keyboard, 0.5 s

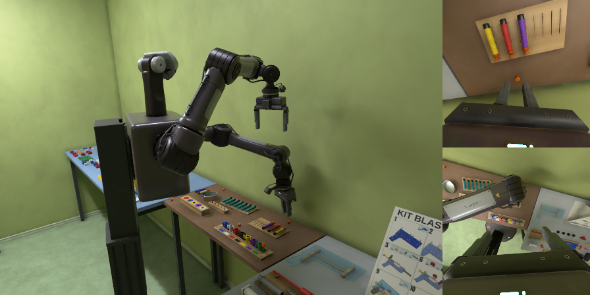R 187 254 1238, 0 100 0, 82 0 -58, 110. L 270 675 1328, 12 99 8, -37 -3 93, 26. Base. Camera 741, -1 26 97, 100 5 0

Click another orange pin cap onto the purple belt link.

L> d4 f20 w6 q3
